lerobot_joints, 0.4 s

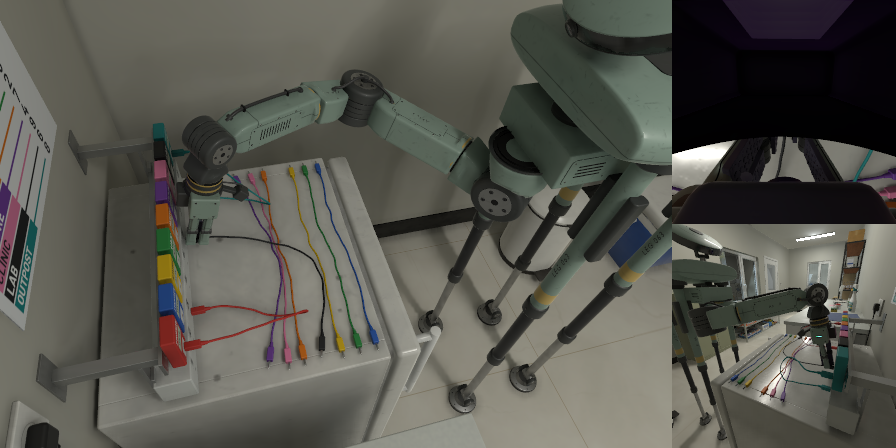R joints 52 100 -80 83 90 -88 32, 853 -96 48, 26 0 -96, 0 -100 0, 11. Torso joints 576. Base. Camera 761 526 821, -20 -59 -78, -96 26 5
{"j1.pos": 51.7, "j2.pos": 99.8, "j3.pos": -80.0, "j4.pos": 82.5, "j5.pos": 90.5, "j6.pos": -88.1, "j7.pos": 31.9, "grip.pos": 9, "t1.pos": 575.6, "forward.pos": 0.0, "left.pos": 0.0, "turn_left.pos": 0.0}

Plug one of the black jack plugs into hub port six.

{"j1.pos": 51.6, "j2.pos": 99.8, "j3.pos": -80.1, "j4.pos": 82.3, "j5.pos": 90.7, "j6.pos": -88.4, "j7.pos": 32.2, "grip.pos": 18, "t1.pos": 575.6, "forward.pos": -0.3, "left.pos": -0.1, "turn_left.pos": 0.0}
